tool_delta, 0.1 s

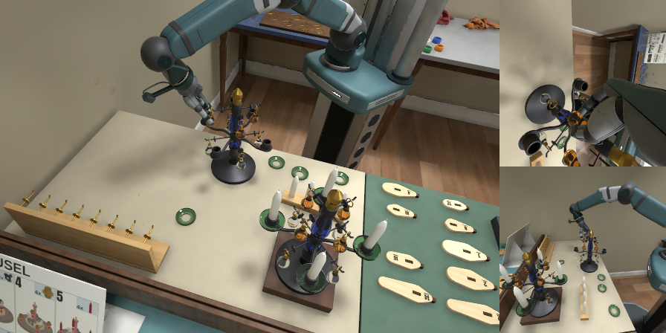R -68 569 699, 60 74 -30, -3 40 92, 12, tips 15 28 124, 15 65 125, 7 45 62. Base. Camera 785, 6 73 68, 100 -8 0

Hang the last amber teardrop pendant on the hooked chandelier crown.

R492505509499500499488t500508498i501493498m500500500 B500500500
